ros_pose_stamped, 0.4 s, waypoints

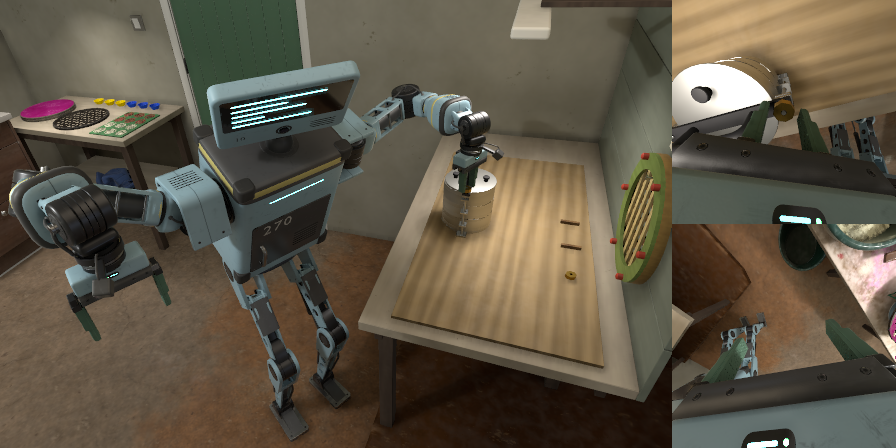R 379 -485 428, 0 0 -100, 0 -100 0, 110. L 291 546 213, 0 0 -100, 2 -100 0, 40. Base. Camera 1036 -499 973, -67 47 -58, 61 79 -7
right_pose: {position: {x: 0.3787, y: -0.4845, z: 0.4278}, orientation: {x: -1.000, y: 0.000, z: 0.000, w: 0.000}}
right_gripper: {position: 0.1100}
left_pose: {position: {x: 0.2907, y: 0.5460, z: 0.2134}, orientation: {x: -1.000, y: -0.010, z: -0.001, w: 0.001}}
left_gripper: {position: 0.0402}
base: {forward: 0.0000, left: 0.0000, turn_left: 0.000}

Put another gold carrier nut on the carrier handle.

right_pose: {position: {x: 0.3787, y: -0.4846, z: 0.4281}, orientation: {x: -1.000, y: 0.000, z: 0.000, w: 0.000}}
left_pose: {position: {x: 0.3222, y: 0.5514, z: 0.2250}, orientation: {x: -1.000, y: -0.014, z: 0.000, w: 0.004}}
base: {forward: 0.0002, left: -0.0002, turn_left: 0.000}
